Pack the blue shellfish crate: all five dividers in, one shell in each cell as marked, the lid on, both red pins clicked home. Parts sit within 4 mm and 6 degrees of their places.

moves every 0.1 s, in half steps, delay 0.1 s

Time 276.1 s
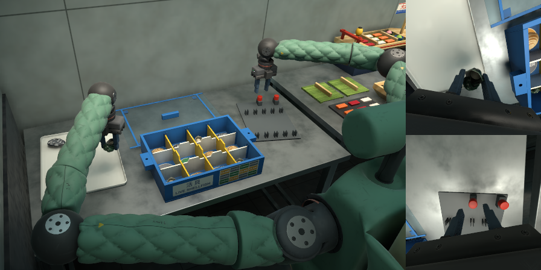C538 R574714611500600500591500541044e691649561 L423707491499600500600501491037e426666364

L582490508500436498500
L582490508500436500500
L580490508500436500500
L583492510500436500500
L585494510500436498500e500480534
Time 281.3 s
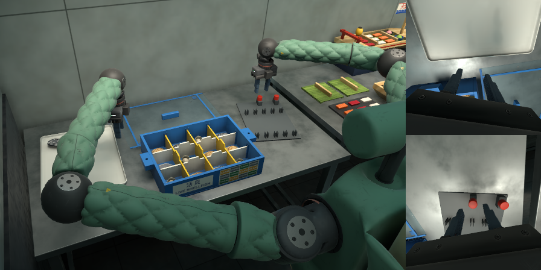C538 R574714611500600500591500541044e691649561 L420706512501600499498501600049e427656385

L387518519e500506550
L389518519500504502500e503502558
L391518519500504502500e505500564
L391520517
L389520519500504502500
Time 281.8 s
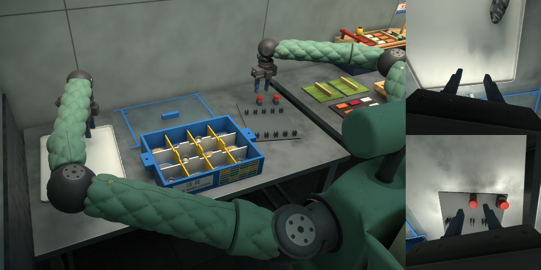C538 R574714611500600500591500541044e691649561 L391711517501600500501500600049e427657396

L389520519
L393524521502504502500
L397526519e517522603
L417526514500502502500
L442520511
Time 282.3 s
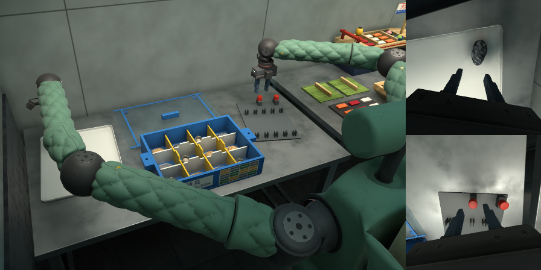C538 R574714611500600500591500541044e691649561 L363718522501600500503500600049e430661414

L472512505
hold
L502496498
hold
L502500498
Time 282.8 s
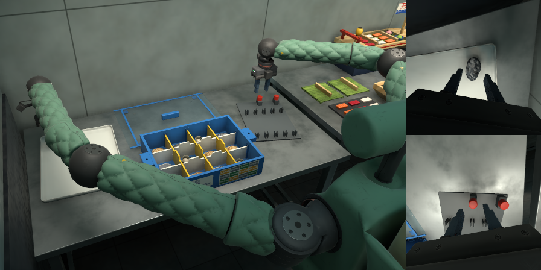C538 R574714611500600500591500541044e691649561 L357721523501600500504500600049e431662418

L504520498500502502500
L504540496500502502496
L504548494
L502536496
L504520498500500500496
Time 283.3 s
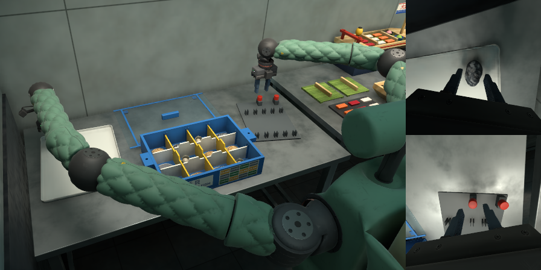C538 R574714611500600500591500541044e691649561 L357730522500600500505500600045e430666417

L504506500
L504498500500500500496
Le509504532
L504496498500500500496
hold
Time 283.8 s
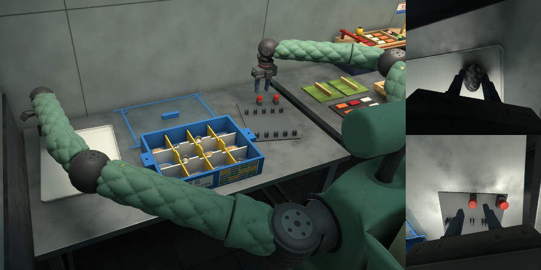C538 R574714611500600500591500541044e691649561 L357732522500600500504500600038e430666418

L502492498
L504468498
L512442495502502500500
L535424488502516500500
L559422481500532500500
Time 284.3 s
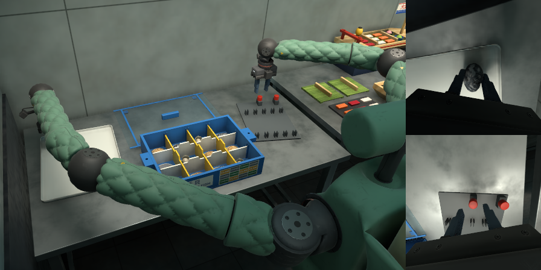C538 R574714611500600500591500541044e691649561 L358725522500600500506500600038e429663414

L577434478500548500500e496476460
L583450478500558500500e496482458
L587464476498562500500e494494462
L589470476498564498500e496500460
L589474474500564498500e494502466
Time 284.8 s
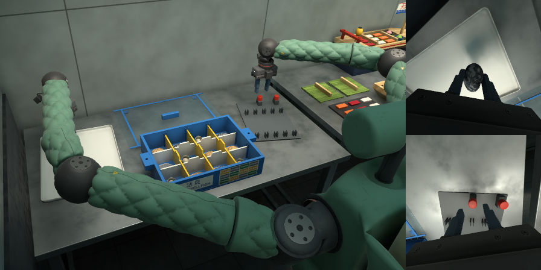C538 R574714611500600500591500541044e691649561 L378712516499600500550501587038e427658397

L591476474500564498500e496502466
L593480474500564498500e497504472
L593482476498564498500e499506474
L591484476498564500500e499506478
L593488474500564500500e499504478
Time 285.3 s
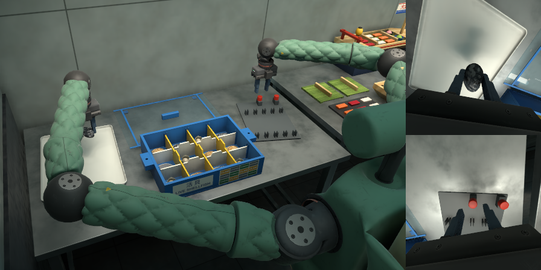C538 R574714611500600500591500541044e691649561 L398708511500600500586500551038e426659386

L595488474500564498500
L595488474500562498500
L595492475498562498500
L593494474498564500500
L595494474500566500500e500504492
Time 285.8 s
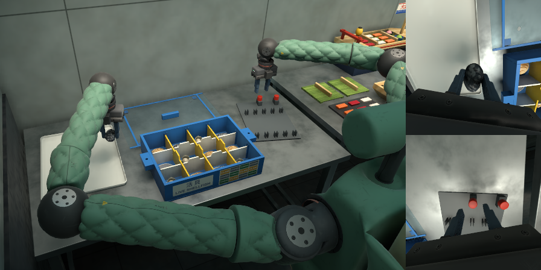C538 R574714611500600500591500541044e691649561 L424705503500600500600500491038e426661376

L595494474500564498500e500502494
L595496474498562498500
L597498473498562500500
L597500473500564500500e500500504
L595500474500564498500e500496504
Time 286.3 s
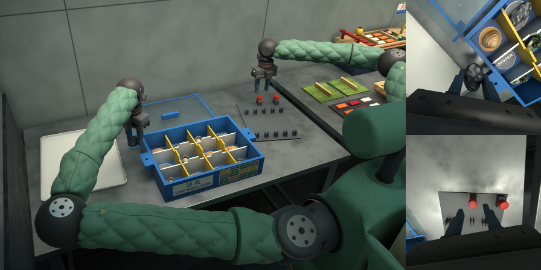C538 R574714611500600500591500541044e691649561 L447705496499600500579501439038e426662372

L593502474500564498500e500496508
L589504476500558498500
L575510480500542500500
L557514485500524500500
L534510490
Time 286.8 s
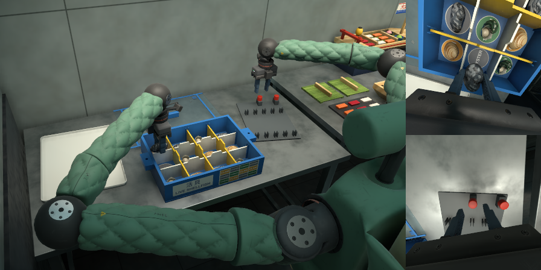C538 R574714611500600500591500541044e691649561 L469708491500600500543500410038e426662372

hold
hold
hold
L504522500500504500500
L504550502500506500500
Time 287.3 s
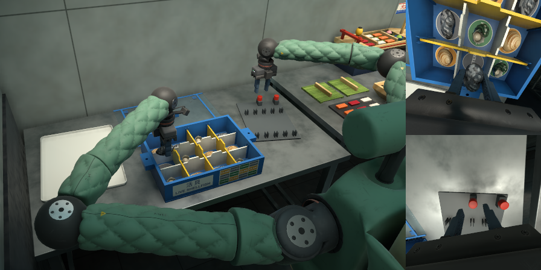C538 R574714611500600500591500541044e691649561 L471709490500600500541500409038e426663372

L502578500e497518512
L502584500e497516512
L502574498
L502550498
L502528498
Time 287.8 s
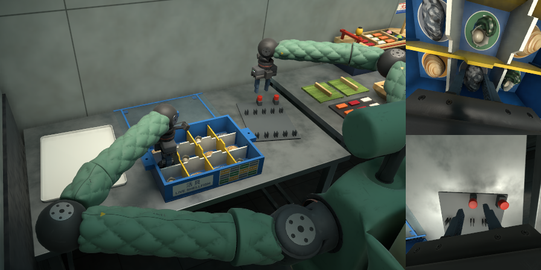C538 R574714611500600500591500541044e691649561 L471728490500600500538500408038e425668372

L502510498500500500510
L504500500500500500509
hold
hold
hold
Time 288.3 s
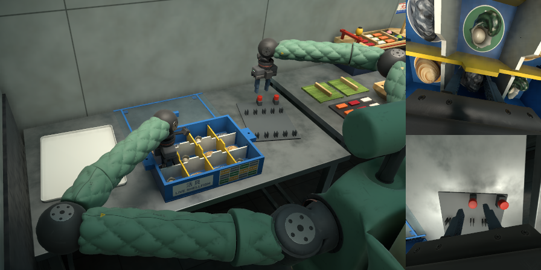C538 R574714611500600500591500541044e691649561 L471731490500600500538500408047e425668372

L502496498
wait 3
R482498491500510500500 L502470500
R457498484500520500500 L502440500
R431498473500530500500 L502410498e502474508
R418498470500536500500 L502392498e505466512
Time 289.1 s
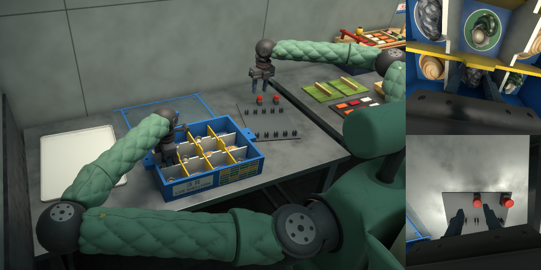C538 R570714610500600500594500535044e687649561 L471726490500600500538500408047e425667372

R412498466500538500500e408494502 L498384498e505464512
R410498466500540502500e404496501 L492382494e504468510
R408496466500542502500e402498499 L475386485
R410498466500542500500e400504497 L459394476
R410496466500540500500e402502493 L444402469
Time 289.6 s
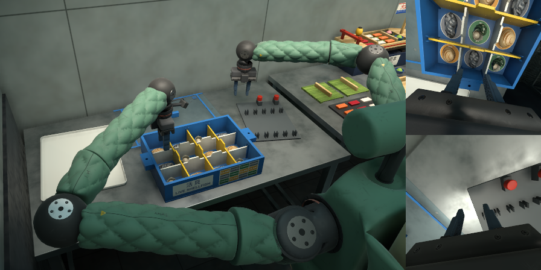C538 R545714601500600500600500497044e662645561 L467695488500600500538500408047e427659369

R410496466502540502500 L440412467
R410498466502540502500 L447436470
R412498466500540500500 L461462478
R408498466500540500500 L479482487
R410498468500540500500e395508473
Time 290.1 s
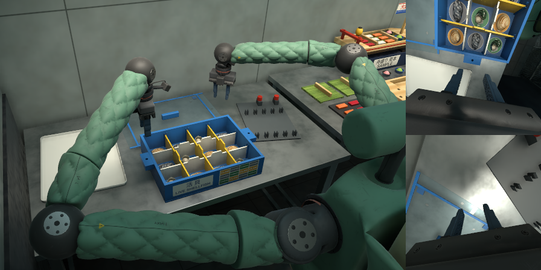C538 R523714593500600500594500465044e645644559 L455680482501600500538500408047e428660363

R410498466500540502500
R410498466500540502500
R410498466502540502500
R410500466502540500500
R410500464500540500500
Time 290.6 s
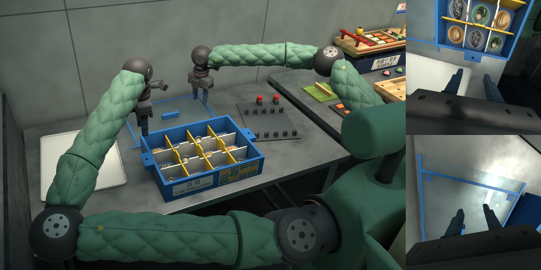C538 R499715586500600500576500435044e621645552 L454679481500600500538500408047e428660363

R412502466500540500500
R414504468502540502500
R414506468502538502500e389536439
R431512473500528502500
R451514480500516502500
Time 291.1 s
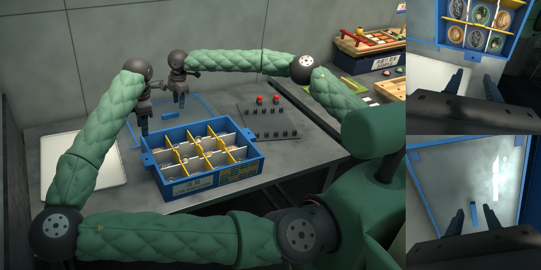C538 R473717577501600500546500411044e594650538 L454679481500600500538500408047e428660363

R475510489 L504494500
R494502494502502500500
hold
R504496498
hold
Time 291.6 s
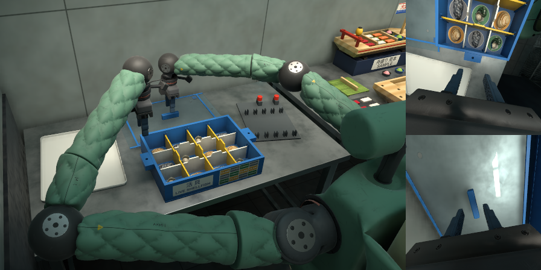C538 R468719575501600500541500409044e590652536 L454679481500600500538500408047e428660363

hold
R502522498
R502546498
R504554498
R504540500500500500460
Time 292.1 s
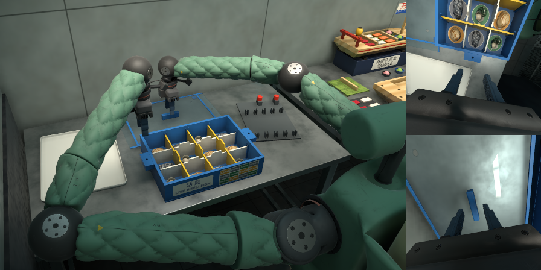C538 R468724575500600500541500409044e589655536 L454679481500600500538500408047e428660363

R504520500500500502460
R504506498500500502460
R504500500500500500477
hold
L502498500
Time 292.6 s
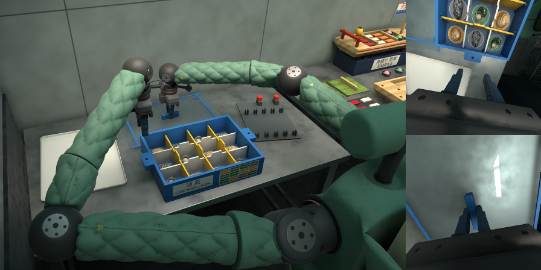C538 R468730575500600500541500409016e590658537 L454679481500600500538500408047e428660363

hold
hold
hold
R504472498
R504444498
R504406500
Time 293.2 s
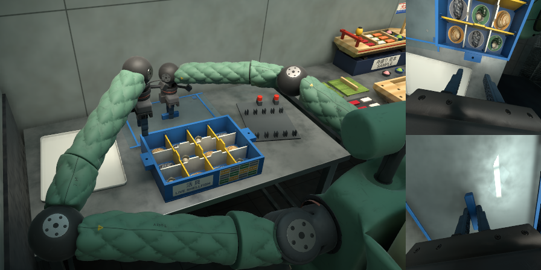C538 R468729575500600500541500409016e590658537 L453679481500600500538500408047e428660363

R506380496
R511378483e487458477
R518392467e501454484
R531428438e524454499
R544454414e541454510
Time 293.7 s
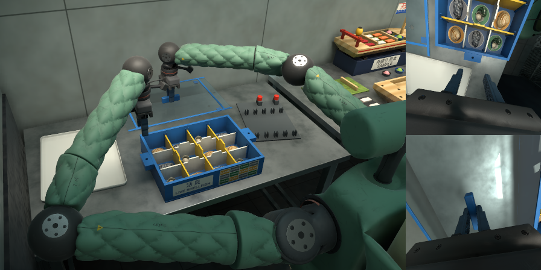C538 R470704572500600500541500409016e593644535 L454679481500600500538500408047e428660363

R551474401e547460514
R551482399e541466510
R551488397e534470506
R553494393e530474505
R553496395e526476503
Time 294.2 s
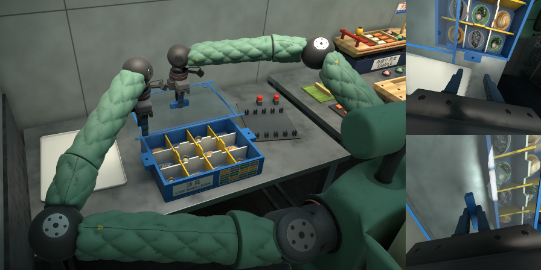C538 R483698545500600500541500409016e611627539 L453679481500600500538500408047e428660363

R553498395e522478501
R551500395e516480497
R551504397500500500500e512482495
R551508399e508484494
R549512402e504488494
